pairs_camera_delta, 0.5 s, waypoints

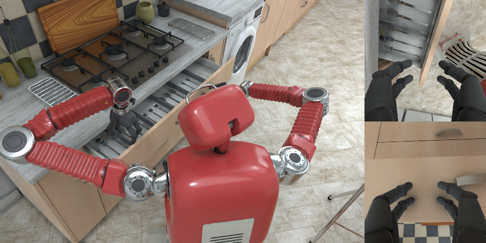R 148 -154 1453, -69 1 72, -60 56 -57, 51, tips 18 -33 147, 18 33 146, -18 33 147, -18 -32 147. L -226 58 1042, -6 68 73, 93 31 -22, 54, tips 19 35 147, 18 -35 147, -18 -35 147, -18 35 147. Camera 1021, 5 -68 -73

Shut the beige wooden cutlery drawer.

R: position x=-95 y=-57 z=+48 rotation rx=+0.1 ry=+0.4 rz=+0.2 grip=+1 thumb thumb_x=+0 thumb_y=+0 thumb_z=+0 index index_x=+0 index_y=+0 index_z=+0 middle middle_x=+0 middle_y=+0 middle_z=+0 ring ring_x=+0 ring_y=+0 ring_z=+0 | L: position x=+0 y=+0 z=+0 rotation rx=-0.1 ry=+0.0 rz=+0.0 grip=+1 thumb thumb_x=+0 thumb_y=+0 thumb_z=+0 index index_x=+0 index_y=+0 index_z=+0 middle middle_x=+0 middle_y=+0 middle_z=+0 ring ring_x=+0 ring_y=+0 ring_z=+0
